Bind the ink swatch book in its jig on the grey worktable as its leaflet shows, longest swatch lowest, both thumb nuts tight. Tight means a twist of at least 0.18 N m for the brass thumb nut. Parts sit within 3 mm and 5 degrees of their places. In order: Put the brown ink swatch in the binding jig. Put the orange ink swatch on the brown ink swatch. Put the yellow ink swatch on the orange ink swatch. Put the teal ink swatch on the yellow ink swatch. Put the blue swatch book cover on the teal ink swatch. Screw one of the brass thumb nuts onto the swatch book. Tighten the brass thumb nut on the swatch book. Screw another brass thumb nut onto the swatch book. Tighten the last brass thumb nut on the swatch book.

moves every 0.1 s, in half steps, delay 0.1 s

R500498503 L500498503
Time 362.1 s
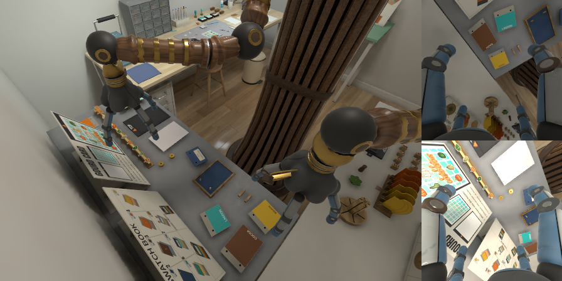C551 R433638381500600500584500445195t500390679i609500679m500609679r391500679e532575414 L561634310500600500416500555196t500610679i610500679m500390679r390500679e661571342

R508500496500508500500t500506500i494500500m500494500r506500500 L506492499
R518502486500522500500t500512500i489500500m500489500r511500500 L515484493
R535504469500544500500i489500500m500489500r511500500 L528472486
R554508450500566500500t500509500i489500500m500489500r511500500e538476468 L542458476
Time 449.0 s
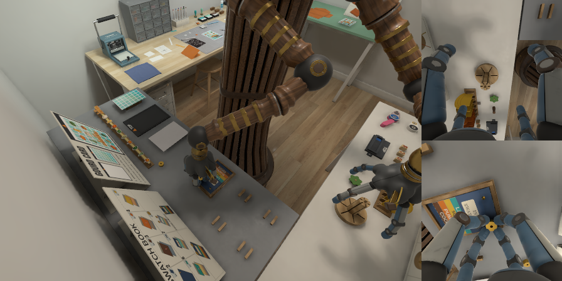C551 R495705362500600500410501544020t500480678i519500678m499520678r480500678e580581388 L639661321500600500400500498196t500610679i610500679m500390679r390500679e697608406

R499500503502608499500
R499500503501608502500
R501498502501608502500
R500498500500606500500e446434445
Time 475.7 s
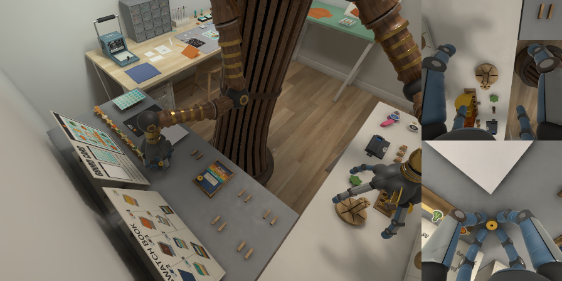C551 R446710384500600500567499425038t500471679i529500679m500529679r472500679e535649437 L639661321500600500400500498196t500610679i610500679m500390679r390500679e697608406

hold
Rt500502500i498500500m500497500r502500500
Rt500508500i492500500m500492500r508500500
Rt500512500i488500500m500488500r511500500
Rt500502499i496500498m500496498r504500498
Rt500505497i491500496m500491496r509500496
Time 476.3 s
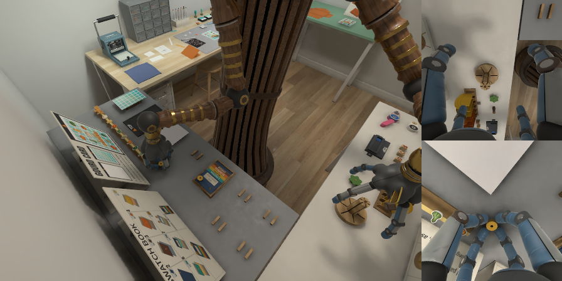C551 R446710384500600500567500425026t500478679i523500679m500523679r477500679e535649437 L639661321500600500400500498196t500610679i610500679m500390679r390500679e697608406

Rt500502499i497500499m500497499r503500499
Rt500506499i493500498m500493498r507500498
Rt500508497i489500495m500489495r511500495
Rt500509496i487500493m500487493r512500494
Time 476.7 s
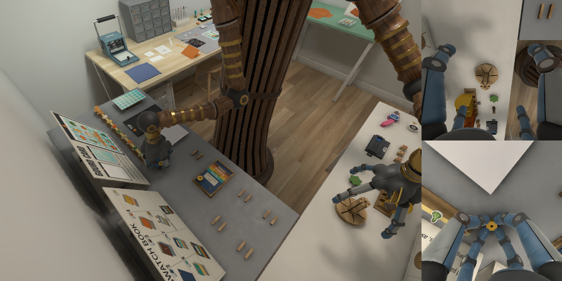C551 R446710384500600500567500425021t500480678i520500679m500520679r480500678e535649437 L639661321500600500400500498196t500610679i610500679m500390679r390500679e697608406

hold
Ri488500494m500488494
hold
hold
R501484502500498500500
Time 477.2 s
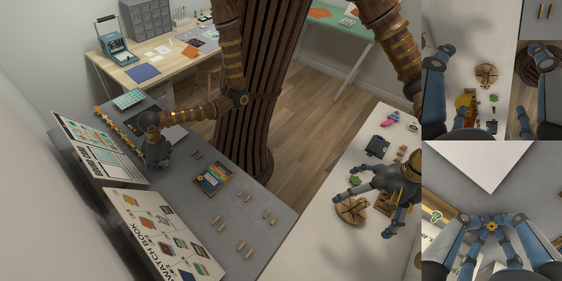C551 R446710384500600500567500425019t500481678i519500678m500519678r480500678e535649437 L639661321500600500400500498196t500610679i610500679m500390679r390500679e697608406

R506466498500496500500
R526454489500484500500
R545448477500470500500
R568460465500456500500
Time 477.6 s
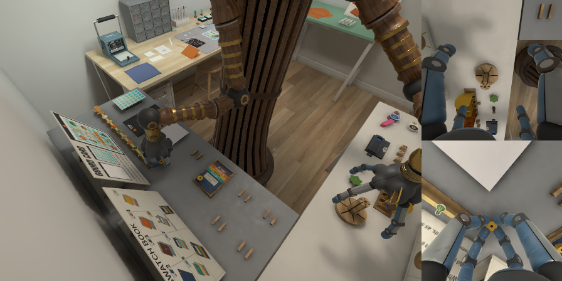C551 R449703382500600499571500429019t500481678i519500678m500519678r480500678e536649438 L639661321500600500400500498196t500610679i610500679m500390679r390500679e697608406

R584478457502444499500
R592490454502440499500
R592498454499440498500
R592500454499440498500
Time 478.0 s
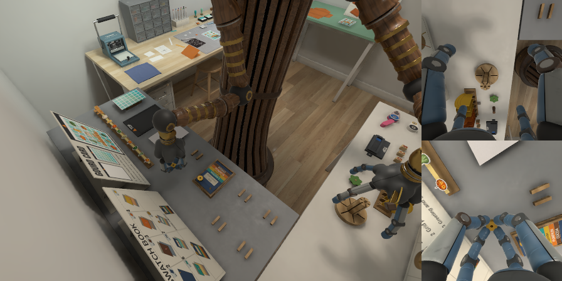C551 R466697373499600500593501463019t500481678i519500678m500519678r480500678e539649444 L639661321500600500400500498196t500610679i610500679m500390679r390500679e697608406

R590500455499440498500
R589500453499440498500
R589500453499440498500
R584500457499442498500
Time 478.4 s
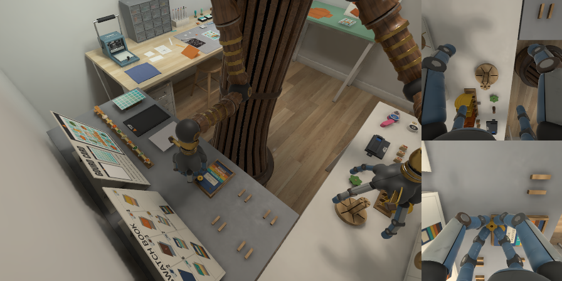C551 R490698360499600500599501515019t500481678i519500678m500519678r480500678e536651450 L639661321500600500400500498196t500610679i610500679m500390679r390500679e697608406

R576500462499448498500
R556500473499462496500e486504490
R534502483499478496500
R516500492497490499500
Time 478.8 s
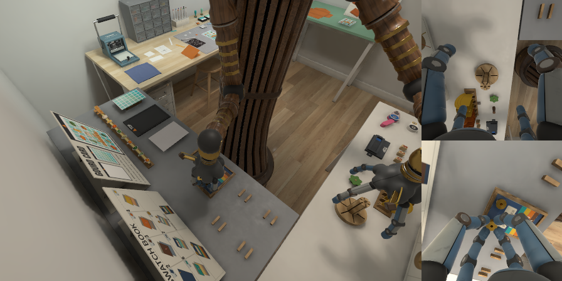C551 R504698353499600501589500546019t500481678i519500678m500519678r480500678e532652450 L639661321500600500400500498196t500610679i610500679m500390679r390500679e697608406

hold
hold
hold
R496508501499500498500m501488494r512501494
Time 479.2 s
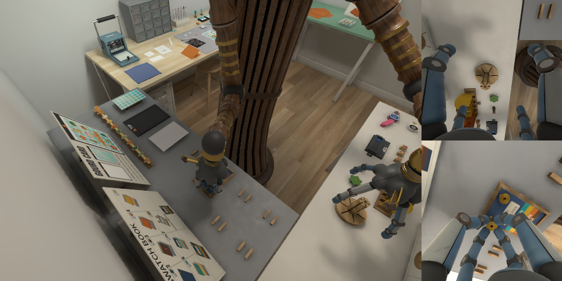C551 R506698351500600500587500550019t500481678i519500678m500519678r480500678e532653450 L639661321500600500400500498196t500610679i610500679m500390679r390500679e697608406

R498518501
R499522503
R499520503
R497514503
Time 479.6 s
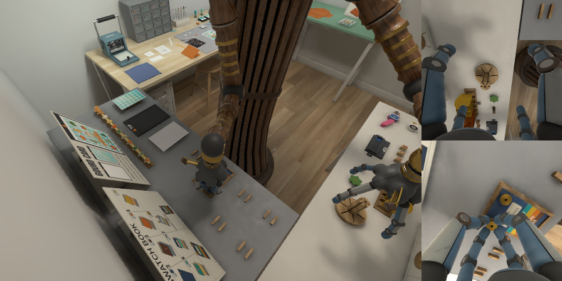C551 R506702351500600500587500550019t500481678i519500678m500519678r481501678e531653451 L639661321500600500400500498196t500610679i610500679m500390679r390500679e697608406

R499508503
R499506503
R499504503
R499502503
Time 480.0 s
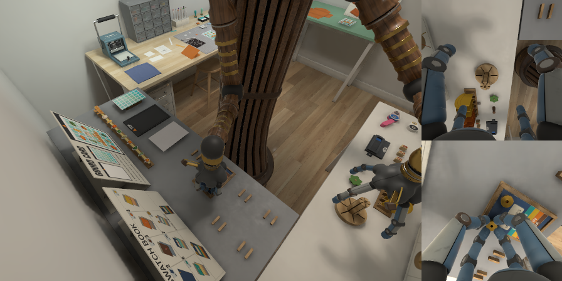C551 R506704351500600500587500550019t500481678i519500678m500519678r481501678e531653451 L639661321500600500400500498196t500610679i610500679m500390679r390500679e697608406

hold
hold
R497500503500546500500t500511494i484501491m500483491r515501492e553484483
R497500503500594500500i482501490m500482490r517501491
R499500503502608499500t500511494r517500491
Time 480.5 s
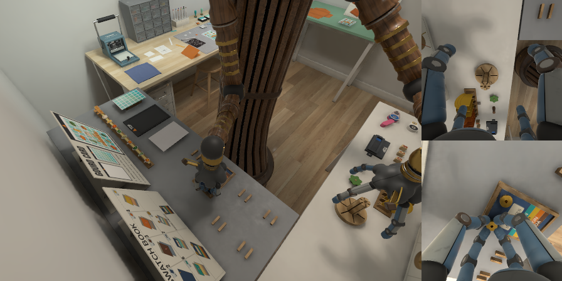C551 R506704351500600500593500537019t500481678i519500678m501520678r481502678e536652450 L639661321500600500400500498196t500610679i610500679m500390679r390500679e697608406

R499500503502608499500e600452458
R499500503500608500500
R499500503501608502500
R498500501501608502500e581436448
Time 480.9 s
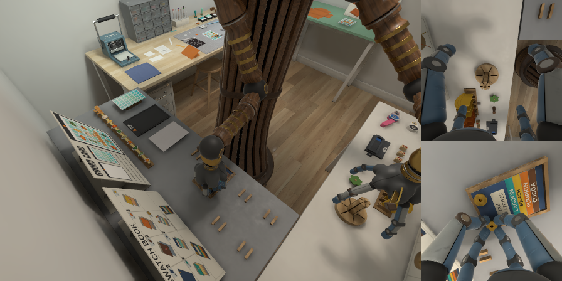C551 R506704351502600499590498456018t500482678i519500678m501520678r481502678e557642441 L640661321500600500400500498196t500610679i610500679m500390679r390500679e697608406

R498500501503608501500
R499500503503608501500i482502490m499481489r516499491
R498500501501608502500
R498500501501608502500e551426441
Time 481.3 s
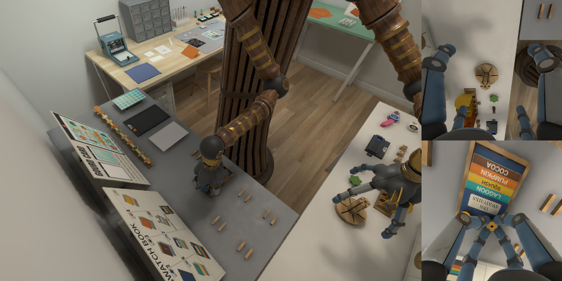C551 R506704351501600500517500401018t500481678i519500678m501519678r481501678e576624427 L639661321500600500400500498196t500610679i610500679m500390679r390500679e697608406

R499500503500608500500
R496500501500608500500m499482490
R496500501503608501500
R498500501503608501500e521426439
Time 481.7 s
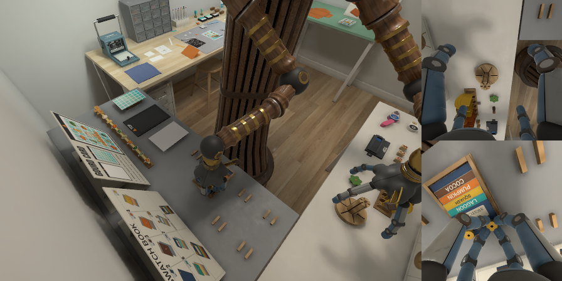C551 R506704351501600500438500422018t500481678i519500678m500519678r481501678e584607414 L639661321500600500400500498196t500610679i610500679m500390679r390500679e697608406

R496500501500608500500
R497500503500608500500
R497500503501608502500
R496500501501606502500e497430444
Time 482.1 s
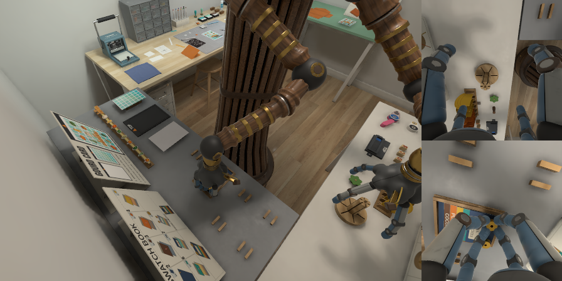C551 R506704351501600500400501494018t500481678i519500678m500519678r481501678e586592401 L639661321500600500400500498196t500610679i610500679m500390679r390500679e697608406

R496500501500606500500
R497500503500608500500
R497500503502608499500
R497500503502606499500
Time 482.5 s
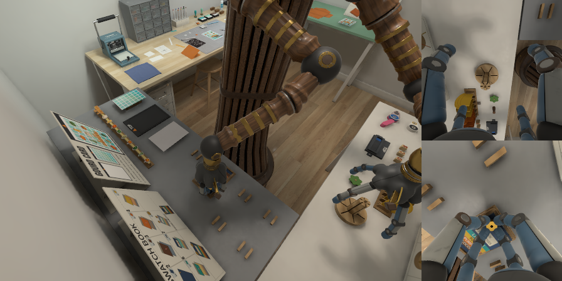C551 R506704351501600499422501562018t500481678i519500678m500519678r481501678e585580392 L639661321500600500400500498196t500610679i610500679m500390679r390500679e697608406

R497500503501602502500
R497500503501602502500
R497500503502602499500e463446451
R497500503502602499500
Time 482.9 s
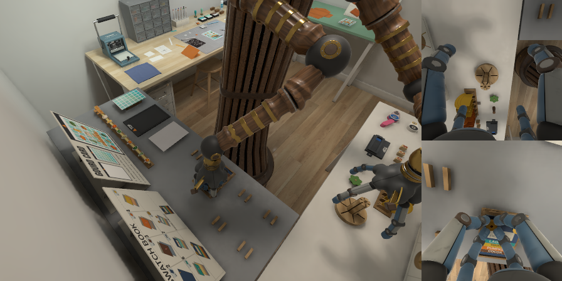C551 R506704351500600499491501600018t500481678i519501678m500519678r481500678e580568383 L639661321500600500400500498196t500610679i610500679m500390679r390500679e697608406

R497502503500602500500t500510495i485501492m501484491r515501492
R499500503500572500500t500505498i493500497m500493497r507501497
R499500503502528499500t500499500i501500500m501500500r500499500
Rt500499500i501500500m500501500r499500500
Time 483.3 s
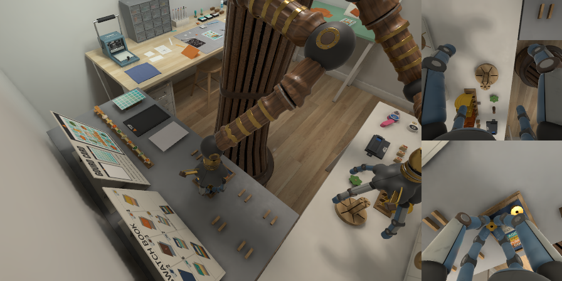C551 R506704351501600500559500581019t500481679i519500678m500520678r480501678e572557374 L639661321500600500400500498196t500610679i610500679m500390679r390500679e697608406

Rt500498500i502500500m500502500r499500500
Rt500498499i502500499m500502499r498500499
Rt500496499i504500499m500504499r497500499
Ri504500500r496500500
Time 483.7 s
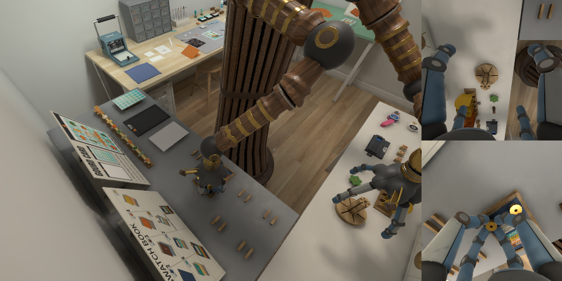C551 R506705351501600500559499581023t500478679i521500678m500521678r478500679e572557374 L639661321500600500400500498196t500610679i610500679m500390679r390500679e697608406

Rm500503500r497500500
Rt500499501i502500501m500502501
Rt500499501i502500501
R498500501498468501500m500501501r499500501
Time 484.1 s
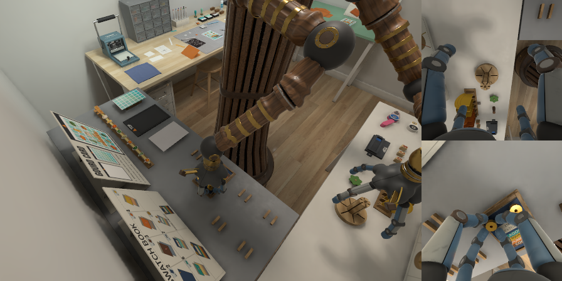C551 R506705351501600500559499581031t500475678i525500678m500525678r475500678e572557374 L639661321500600500400500498196t500610679i610500679m500390679r390500679e697608406

R498500501498426501500e524536525
R499500504500402500500
R499498503500398500500t500499500
R497498503500398500500
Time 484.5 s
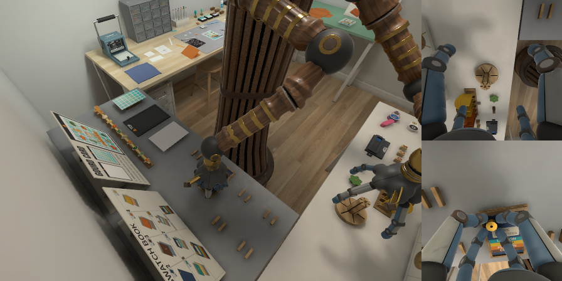C551 R506705351500600500495500600032t500474679i526500679m500526679r474500679e579567382 L639661321500600500400500498196t500610679i610500679m500390679r390500679e697608406

R496500501497398499500
R496500501497396499500e519558542
R497500503500394500500
R499500503500394500500
